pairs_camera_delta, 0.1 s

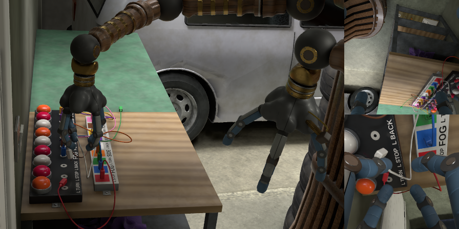R -266 79 1560, -9 92 37, 73 32 -61, 48, tips 0 -34 179, 34 0 179, 0 34 179, -34 0 178. L 231 96 1199, -18 80 57, -36 49 -79, 195, tips 0 110 179, 110 0 179, 0 -110 179, -110 0 179. Base. Camera 885, 10 -90 -42

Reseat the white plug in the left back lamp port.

R: position x=+0 y=+0 z=+1 grip=-2 thumb thumb_x=+0 thumb_y=+3 thumb_z=+0 index index_x=-2 index_y=+0 index_z=+0 middle middle_x=+0 middle_y=-3 middle_z=+0 ring ring_x=+2 ring_y=+0 ring_z=+0 | L: position x=+0 y=+0 z=+0 rotation rx=-0.1 ry=+0.0 rz=+0.0 | base forward=+0 left=+0 turn_left=+0.0
